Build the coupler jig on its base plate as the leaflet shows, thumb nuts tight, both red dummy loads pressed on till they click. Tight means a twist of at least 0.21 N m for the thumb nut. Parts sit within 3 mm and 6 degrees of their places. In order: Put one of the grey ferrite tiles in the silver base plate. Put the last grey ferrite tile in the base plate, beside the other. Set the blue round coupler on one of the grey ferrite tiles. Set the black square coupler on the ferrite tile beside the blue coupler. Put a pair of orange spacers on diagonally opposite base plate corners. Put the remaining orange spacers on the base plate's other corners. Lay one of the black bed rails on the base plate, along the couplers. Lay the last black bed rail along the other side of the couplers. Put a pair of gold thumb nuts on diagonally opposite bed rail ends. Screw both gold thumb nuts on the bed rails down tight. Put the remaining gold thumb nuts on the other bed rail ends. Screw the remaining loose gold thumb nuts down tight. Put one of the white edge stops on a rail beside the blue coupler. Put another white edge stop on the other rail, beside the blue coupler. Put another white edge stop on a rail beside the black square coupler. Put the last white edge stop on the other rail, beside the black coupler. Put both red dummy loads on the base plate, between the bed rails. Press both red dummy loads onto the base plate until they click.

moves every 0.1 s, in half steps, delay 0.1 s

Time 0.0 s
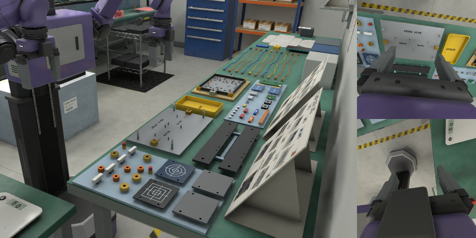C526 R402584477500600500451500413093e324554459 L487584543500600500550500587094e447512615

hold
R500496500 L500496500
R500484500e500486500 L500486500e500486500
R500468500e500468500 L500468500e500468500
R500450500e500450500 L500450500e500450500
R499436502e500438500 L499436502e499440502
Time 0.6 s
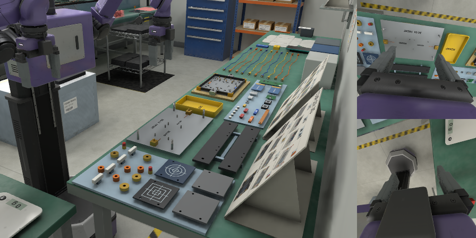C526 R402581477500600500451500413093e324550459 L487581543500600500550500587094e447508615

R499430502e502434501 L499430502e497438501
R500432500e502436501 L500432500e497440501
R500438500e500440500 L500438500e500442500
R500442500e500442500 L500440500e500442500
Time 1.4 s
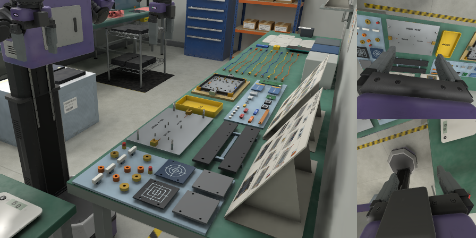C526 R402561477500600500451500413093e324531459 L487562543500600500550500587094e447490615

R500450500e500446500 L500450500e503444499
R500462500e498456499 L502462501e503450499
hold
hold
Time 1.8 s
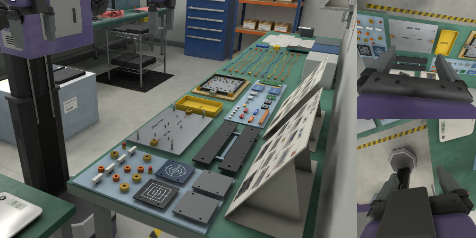C526 R402554477500600500451500413093e324523459 L487554543500600500550500587094e447482615

hold
hold
B500500499
B500500492
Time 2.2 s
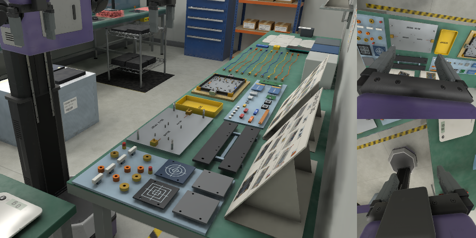C526 R402553477500600500451500413093e324523459 L487554543500600500550500587094e447481615

B500500480
L498498499 B500500466
L495498497 B500500453
R495500497 B500500442
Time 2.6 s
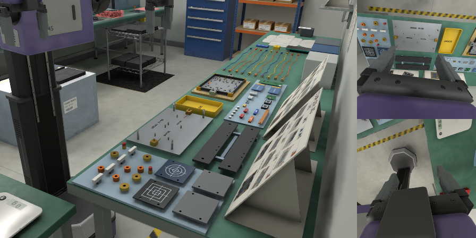C526 R393553474500600500444500417093e313523462 L483554533500600500557500582094e449481608

L495500497 B500500433
B500500426
L498500499 B500500420
R499498502 B500500416
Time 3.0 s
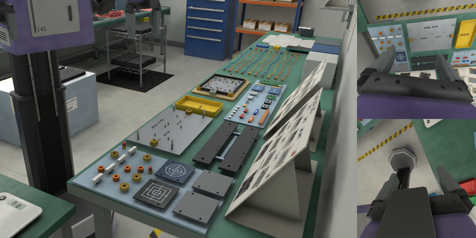C526 R369553470500600500429500430093e289523474 L469554510500600500572500570094e451481590

B500500415
B500500416
B500500419
B500500425
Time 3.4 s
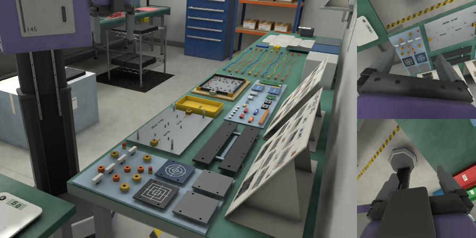C526 R345553471500600500416500446093e270523489 L451554489500600500584500554094e450481574

B500500433
B500500442
B500500452
R503500499 L503500502 B500500464
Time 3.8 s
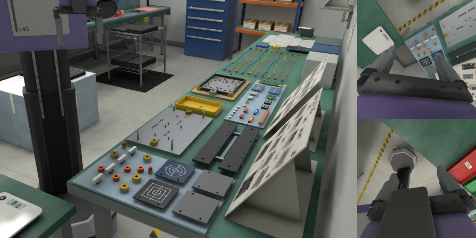C526 R324553476500600500408500462093e253523508 L431554475500600500593500538094e446481558

B500500478
hold
R506498499 L506500502 B507500506
B517500520
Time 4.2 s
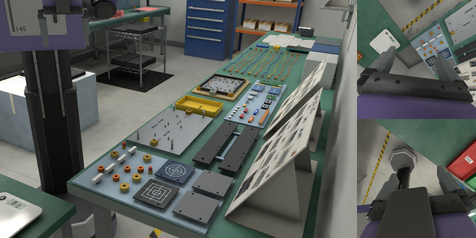C526 R318553478501600500406500467093e248523515 L426553472500600500595500533094e444481551

R505500496 B530501535
R510504490 L508506491 B541502547
B552503558
L509504494 B560503566
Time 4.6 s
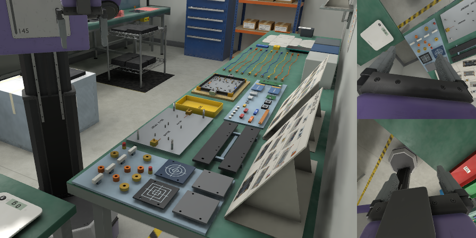C526 R338553459501600500410501456093e264523488 L445553466500600500590500544094e453481548

B566504573
B570505578
L503500502 B572505581
B572505579
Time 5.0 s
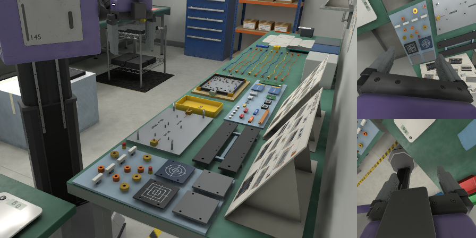C526 R377553432500600500422500438093e298523445 L481553462500600500579500562094e471481544

L503500502 B569505576
B564505571
B556504562
B548503551
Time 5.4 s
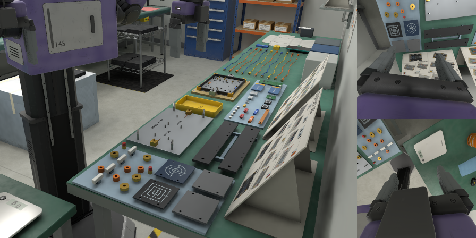C526 R420554415500600501436500423093e339523412 L515554464500600500565500576094e489481543

B537502539
L492496502 B526501527
R492498502 B513501514
L490496500
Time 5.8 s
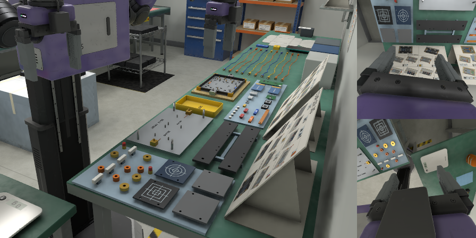C526 R439554410500600500442500418093e359523400 L530554467499600500558500581094e497481543

hold
hold
hold
hold
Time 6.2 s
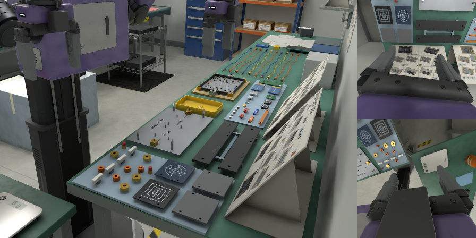C526 R437553410500600500442500418093e358523400 L528553468500600500558500581094e496481543

hold
hold
hold
hold
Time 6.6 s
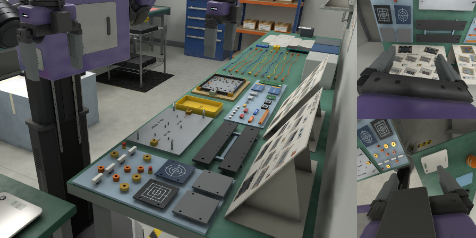C526 R438553410500600500443500418093e359523400 L529554468500600500558500581094e496481543

hold
hold
R500500500
hold
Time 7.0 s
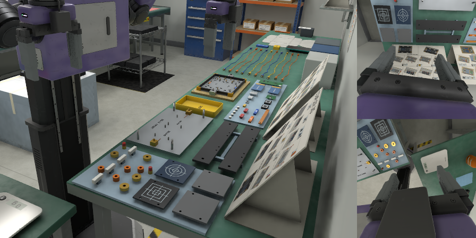C526 R438553410500600500443500418093e359523400 L529554468500600500558500581094e496481543

R502502501 L500502500500502500500 B500500500
R509508504 L500508500500510500500
R524522507503498499460 L502522497497522501460
R545540512504498498460 L503544492494544501460
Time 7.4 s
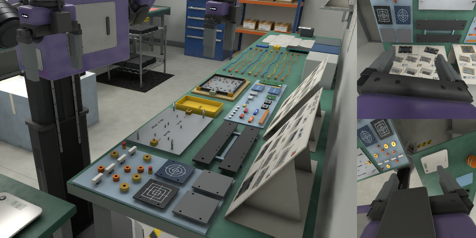C526 R439554411500600500443501418092e359522400 L529554468500600500561500579083e497482543

R565560518507496497460 L506564487492566502460
R585578525508496496468 L507586483489588502476
R599592529509494494500 L509600480487604501500
R606598529510494492500 L510610478486612500500e578574507
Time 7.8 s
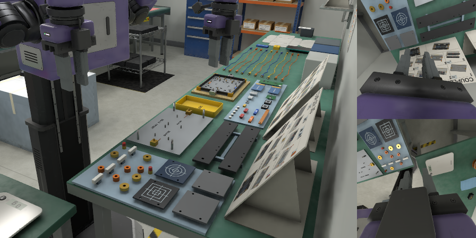C526 R450565414501600504444504417029e368519398 L529566465498600495588504548030e505488544

R610602530511494491500 L510612478482616498500e578582507
R609602532511494491500 L509612477482618495500e573588507
R611602533511494491500 L508614478480618494500e566590507
R609602532511494491500 L506614477480618491500e559594502
